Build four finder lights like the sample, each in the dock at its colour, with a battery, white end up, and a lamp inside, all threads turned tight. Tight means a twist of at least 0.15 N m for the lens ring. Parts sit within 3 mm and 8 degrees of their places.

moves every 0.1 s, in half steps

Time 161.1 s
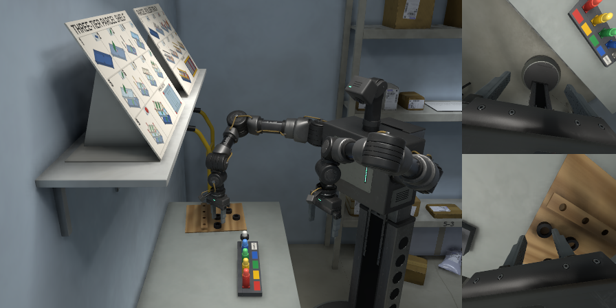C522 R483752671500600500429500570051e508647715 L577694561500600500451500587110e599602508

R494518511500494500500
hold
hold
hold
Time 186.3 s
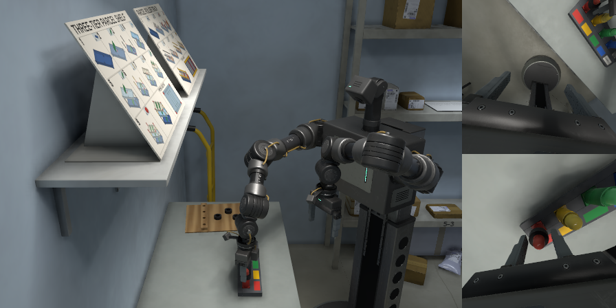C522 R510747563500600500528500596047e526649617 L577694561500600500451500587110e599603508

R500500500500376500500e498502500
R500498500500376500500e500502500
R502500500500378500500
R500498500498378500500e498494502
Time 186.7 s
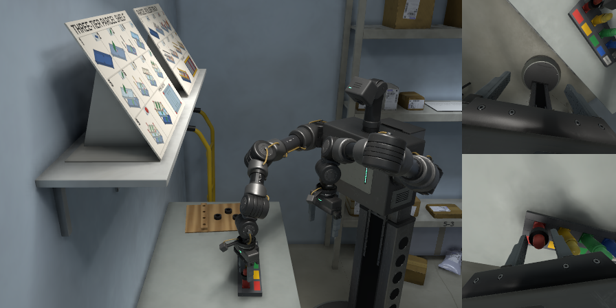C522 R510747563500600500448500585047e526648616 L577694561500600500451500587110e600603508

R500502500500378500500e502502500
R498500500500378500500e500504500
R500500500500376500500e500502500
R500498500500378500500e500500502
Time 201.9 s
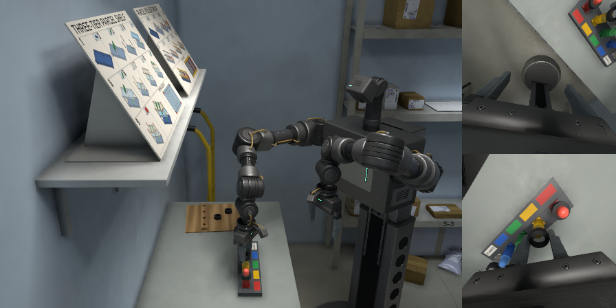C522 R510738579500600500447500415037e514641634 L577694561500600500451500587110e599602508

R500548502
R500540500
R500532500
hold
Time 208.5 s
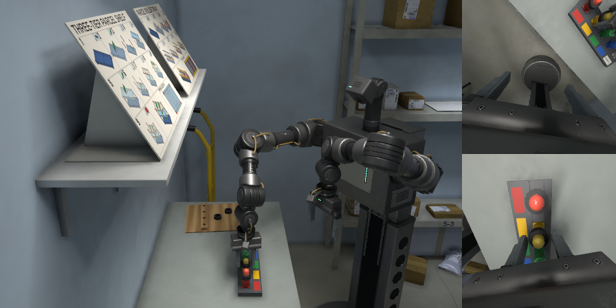C522 R510746579500600500404500474047e515642631 L577694561500600500451500587110e599603508

R500500500500378500500e500496500
R502500500500378500500e497502504
R502500502500378500500e500498500
R500498500500386500500
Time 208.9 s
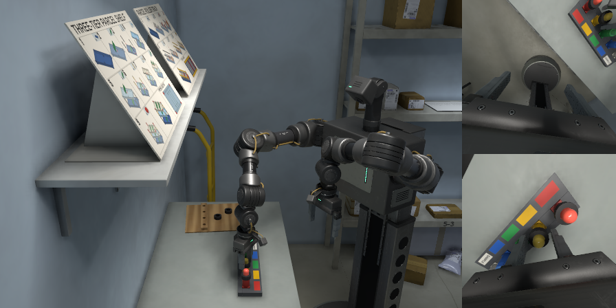C522 R511746579500600500454500411047e516641631 L577694561500600500451500587110e599602508

R500498500500424500500
R500500500502466500500
hold
R500500500500500500500
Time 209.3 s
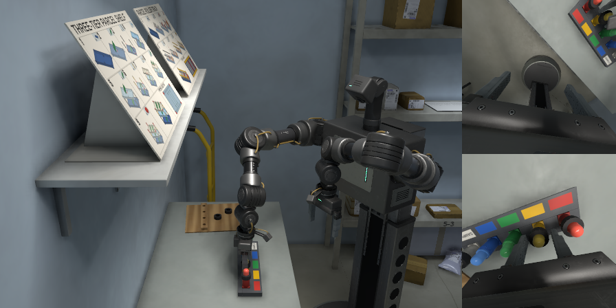C522 R511746579500600500487500401047e517639629 L577694561500600500451500587110e599602508

hold
hold
R500500500500500500484
hold
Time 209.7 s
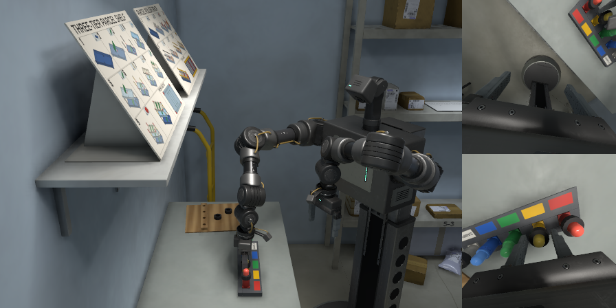C522 R510746579500600500487500401047e517639629 L577694561500600500451500587110e599602508

hold
hold
hold
hold
R500500500500524500500
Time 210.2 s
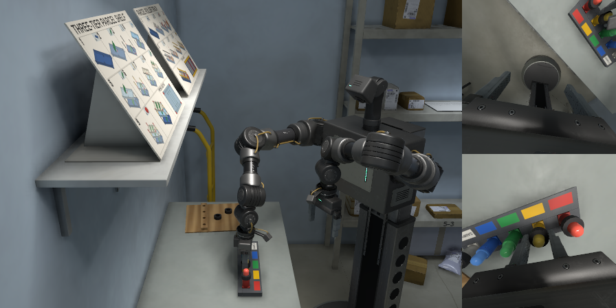C522 R510746579500600500487500401037e517639629 L577694561500600500451500587110e599602508

R500500500500570500500
R500500500500606500500
R500500500500620500500
R500500500498622500500
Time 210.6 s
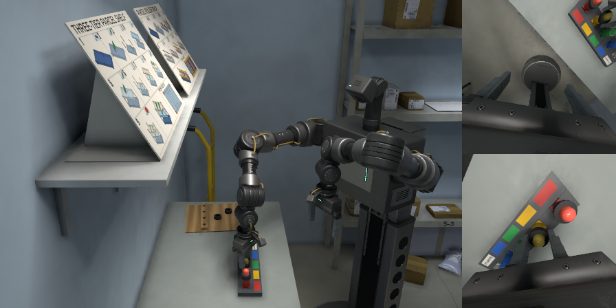C522 R511746579500600501433500426037e515643631 L577694561500600500451500587110e599602508

R500500500498622500500
R500500500500622500500
R500500500500622500500
R500500500500622502500
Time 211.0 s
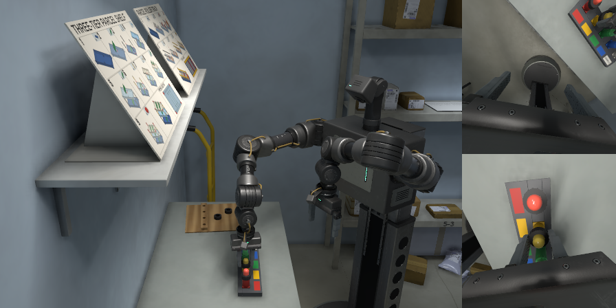C522 R511746579500600500400500499037e514650634 L577694561500600500451500587110e599602508

R500500500500624502500e497518508
R498500500500624500500
R498500500500622500500e500502502
R498500500500622500500e500494500
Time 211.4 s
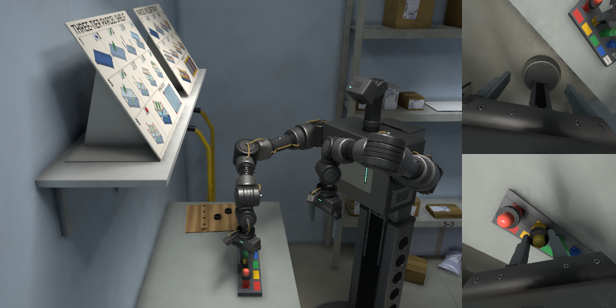C522 R511746579501600500425501566037e513653635 L577694561500600500451500587110e600603508

R498500500500622502500e499496496
R500500500500622502500e498502498
R500500500500622500500e498504498
R500500500500624500500e500498500
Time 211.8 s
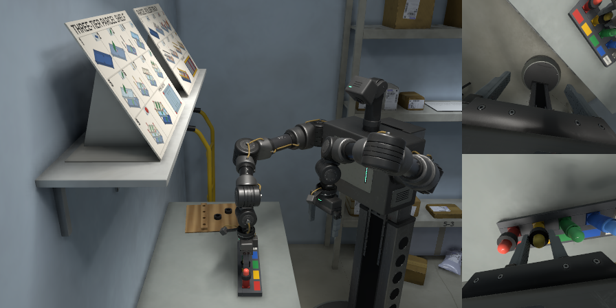C522 R511746579500600500509500600037e513653635 L577694561500600500451500587110e599602508

R500500500500622500500e500498500
R500500500502622500500e502502498
R500500500502624500500e503500496
R500500500500624500500e500500502
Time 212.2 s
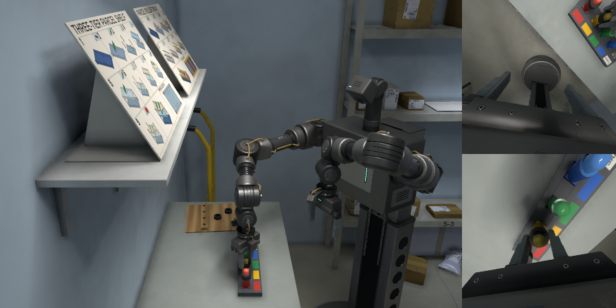C522 R511746579500600500580500560037e513653635 L577694561500600500451500587110e599602508

R500500502500622500500e499496504
R500500502500624500500e498502498
R500500500500622500500e500502500
R500502500500624500500e500502500
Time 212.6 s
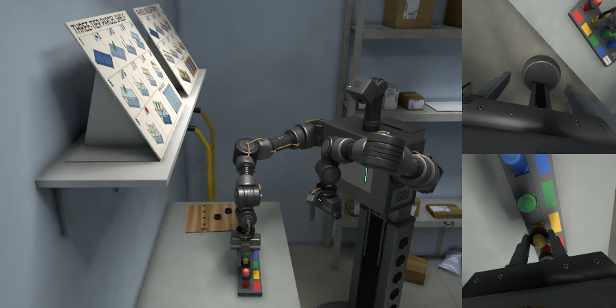C522 R511746579500600500598500482037e513653635 L577694561500600500451500587110e599602508

R500500500500624500500e500506502
R500500500500598500500
R500500500500552500500
hold
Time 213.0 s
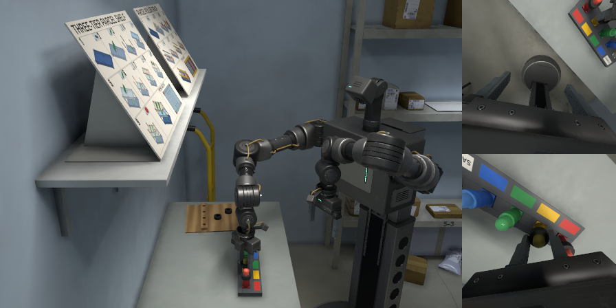C522 R511746579500600500567500426037e513655635 L577694561500600500451500587110e599603508

R500500500500502500500
hold
R500500500500500500510
hold
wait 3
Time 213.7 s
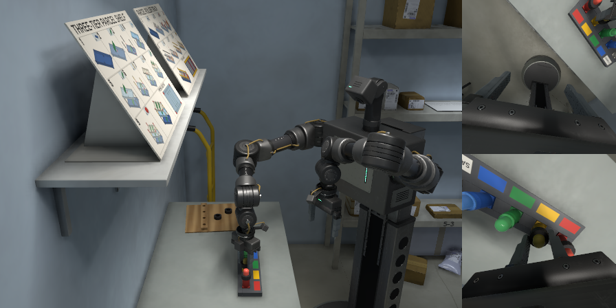C522 R511746579500600500566500425037e513655635 L577694561500600500451500587110e599603508

hold
hold
hold
R500500500500492500500
R500500500500454500500
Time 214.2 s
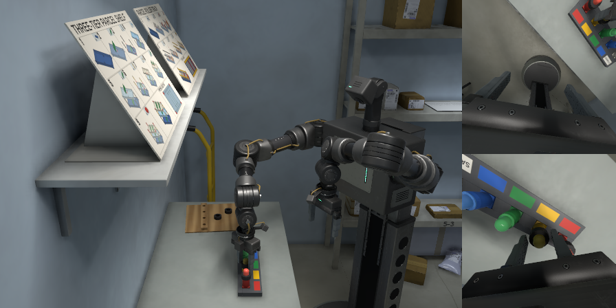C522 R511746579500600500568500426047e513655635 L577694561500600500451500587110e599603508

R500500500500410500500e502476490
R500498500500384500500
R500498500500380500500
R500500500500378500500e504470489
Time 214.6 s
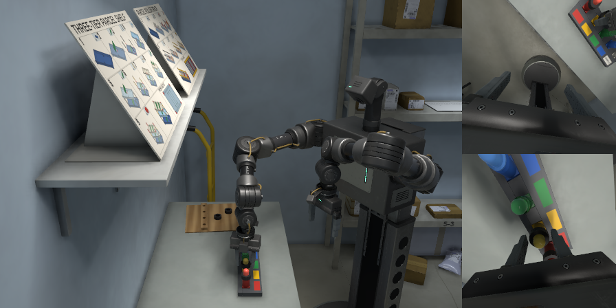C522 R510746579500600500597500476047e514650634 L577694561500600500451500587110e599603508

R500500502500378500500
R500498500500378500500
R500498500500378500500e509464485
R502500500500376500500e508476487
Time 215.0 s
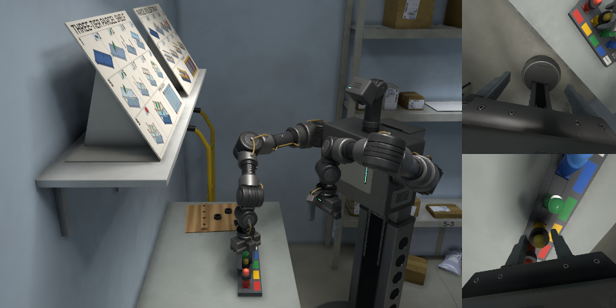C522 R511746579500600500577500564047e515644631 L577694561500600500451500587110e600603508

R500498502500378500500
R502502500500376500500e498498502
R500500500500378500500e495504505
R500500500500378500500e495506505
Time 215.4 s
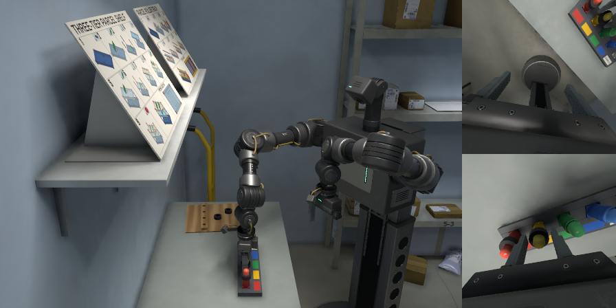C522 R511746579500600500503500600047e516642631 L577694561500600500451500587110e599603508

R498500500500380500500
R500500500500378500500e498496502
R500500500500378500500e500500500
R500498500500378500500e497502504
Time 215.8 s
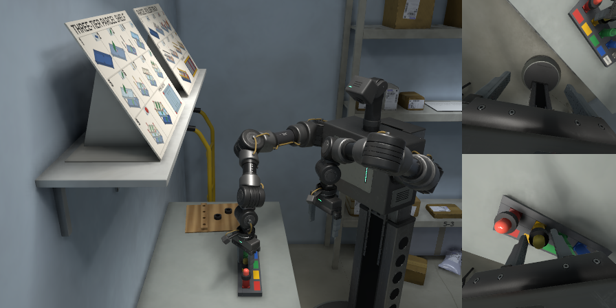C522 R511746579500600500429500571047e516642630 L577694561500600500451500587110e599603508

R500498500500376500500e500500500
R500500500500378500500e500502500
R500500500500378500500e500498500
R500500500500378500500e500498500
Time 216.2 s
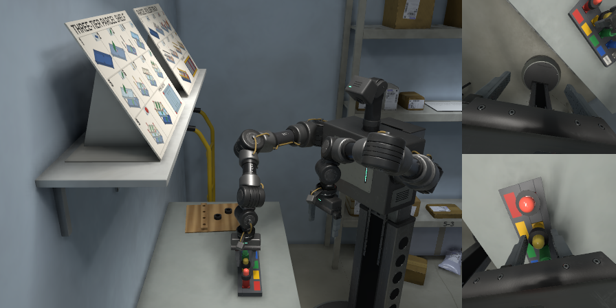C522 R510746579500600500400500494047e516642630 L577694561500600500451500587110e599603508

R500500500500378500500e500498500
R500500500500376500500e497504504
R500500500500386500500
R500500502500424500500
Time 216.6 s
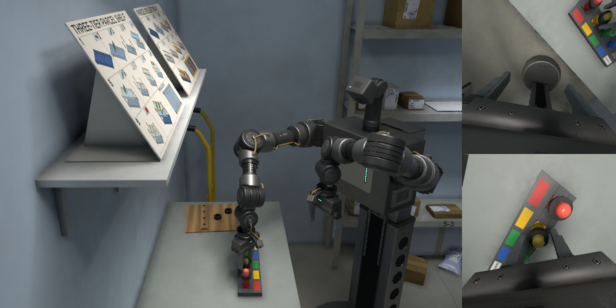C522 R510747579500600500436500423047e516642630 L577694561500600500451500587110e599603508

R500498500
hold
hold
R500500502500500500500
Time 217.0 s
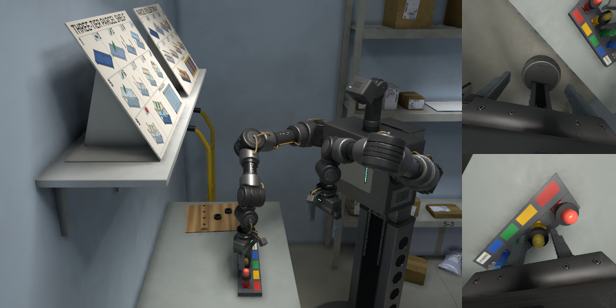C522 R510746579500600500447500415047e516641630 L577694561500600500451500587110e599603508

hold
hold
R502500500500500500484
hold
hold
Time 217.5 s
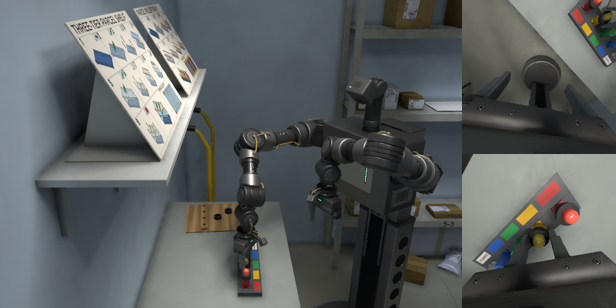C522 R510746579500600500448500415037e516641630 L577694561500600500451500587110e599603508

hold
R500500500500526500500
R500500500500570500500
R500500500500604500500
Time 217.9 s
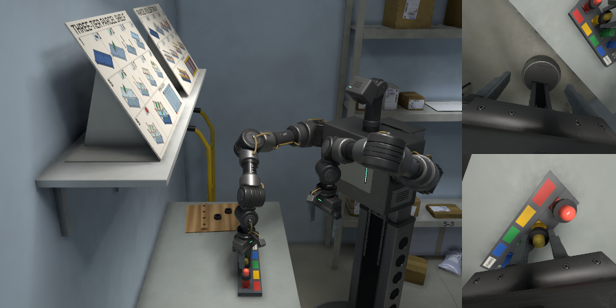C522 R511746579500600500432500427037e515642631 L577694561500600500451500587110e599603508

R500500500500618500500
R500500500500622500500
R500500500498624500500
R500500500500624500500
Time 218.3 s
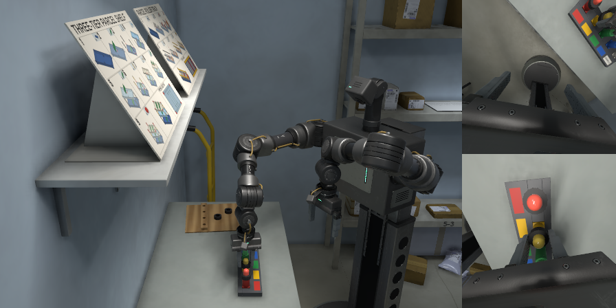C522 R511746579500600500400500499037e514648633 L577694561500600500451500587110e599603508

R500500500500624500500
R498500500500622500500e497520504
R498500500500622502500e499510506
R498500500500624502500e500502502
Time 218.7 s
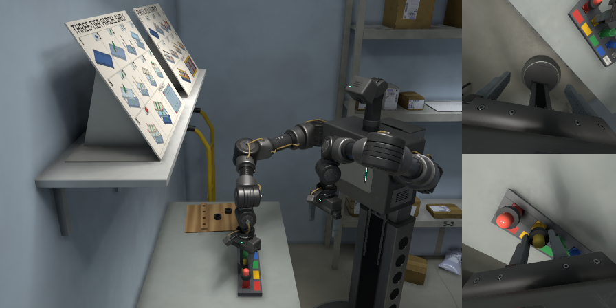C522 R511746579501600500432500574037e513653635 L577694561500600500451500587110e599602508

R500500500500624502500e498502498
R500500500500624500500e500502502
R500500500500622500500e500498500
R500500500500622500500e500498500
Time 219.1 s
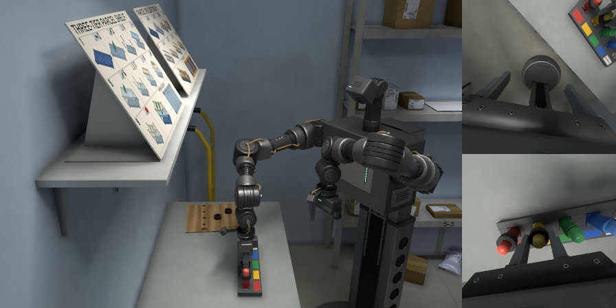C522 R511747579500600500509500600037e513653635 L577694561500600500451500587110e599603508

R500500500500624500500e500498500
R500500500500624500500e500500500
R500500500500624500500e500502500
R500500500500622500500e500498500
